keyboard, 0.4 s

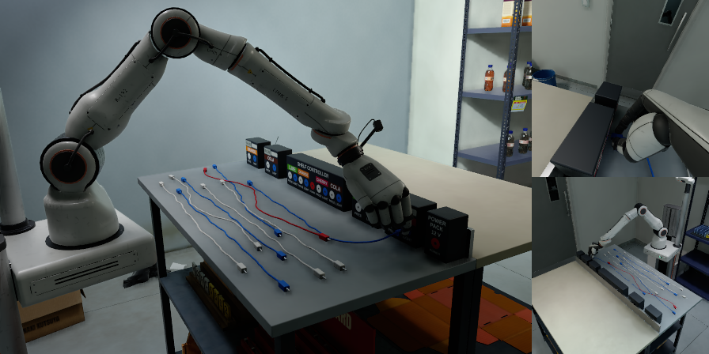R 302 440 1043, 34 92 17, 36 4 -93, 0, tips 20 54 176, 22 82 178, 10 64 89, -14 61 80, -32 60 73. Base. Camera 492, -1 28 96, 100 4 0

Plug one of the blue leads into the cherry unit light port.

> a4 r1 s2
